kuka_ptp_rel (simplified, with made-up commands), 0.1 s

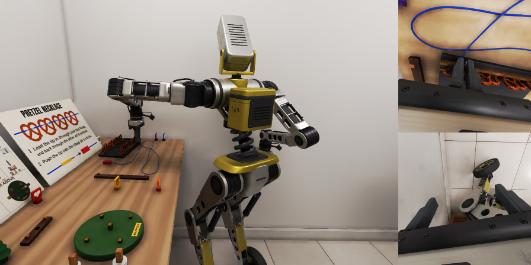R joints -57 0 19 135 15 -80 94, 80 -303 661, 0 -2 -100, -96 30 0, 110. L joints 94 56 -113 91 92 -71 85, 467 321 818, 0 0 -100, -78 63 0, 6. Torso joints 362. Base. Camera -709 678 1208, 80 -53 -27, -54 -84 4

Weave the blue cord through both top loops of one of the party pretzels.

L: GRIP(0.0)
